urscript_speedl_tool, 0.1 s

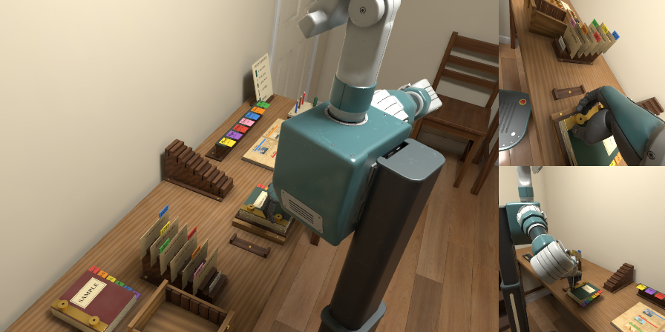R 169 877 928, 1 100 0, -96 1 -29, 27, tips 15 26 124, 24 68 125, 7 68 125, -10 41 60, -22 40 53. Base. Camera 955, 6 60 80, 100 -9 0

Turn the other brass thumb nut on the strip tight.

speedl(in_tool([-0.005, 0.002, -0.002, 0.02, 0.00, -1.18]), a=5)
rq_move(181)
set_thumb([0.000, 0.000, 0.000])
set_index([0.000, 0.000, 0.000])
set_middle([0.000, 0.000, 0.000])
set_ring([0.000, 0.000, 0.000])
set_little([0.004, -0.005, 0.016])
set_base([0.000, 0.000, 0.00])
